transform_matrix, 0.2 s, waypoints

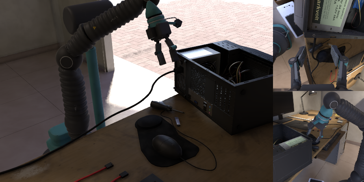R 367 241 153, 44 -2 -90, 90 -2 44, 63. Camera 1111 -455 546, -72 53 -45, 61 79 -6
matrix: 0.026 0.900 0.436 0.367 1.000 -0.020 -0.018 0.241 -0.008 0.436 -0.900 0.153; gripper: 0.063

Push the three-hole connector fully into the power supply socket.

matrix: -0.024 0.809 0.588 0.366 0.985 0.120 -0.125 0.244 -0.172 0.576 -0.799 0.158
